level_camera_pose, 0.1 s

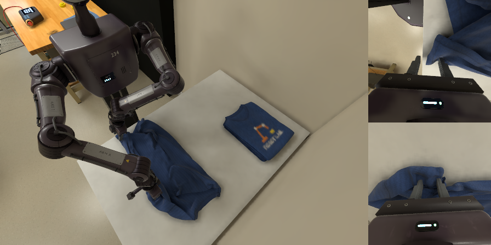R -146 917 173, 6 100 -7, -68 9 73, 35. L -397 921 493, -28 95 -12, 66 10 -75, 47. Base. Camera 942, 0 84 54, 100 0 0
R464729293506600493432509573035 L401730373472595488566510425047 B500500500

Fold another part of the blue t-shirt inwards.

L400731374472595489566511425046
